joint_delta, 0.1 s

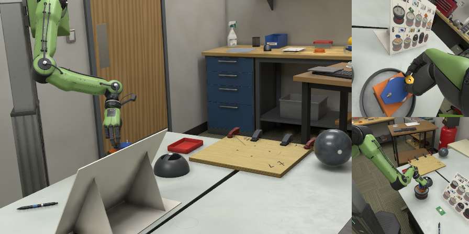R joints -18 37 91 -86 115, 266 -501 884, 2 -4 -100, -28 -96 3, 18, tips 15 30 124, 23 63 125, 6 62 124, -10 41 62. Torso joints 904. Base. Camera 133 -2298 1446, 20 95 -25, 97 -22 -5

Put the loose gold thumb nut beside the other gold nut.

R420544536656366485t501514496i499495498m500497499r500500497 B500500500
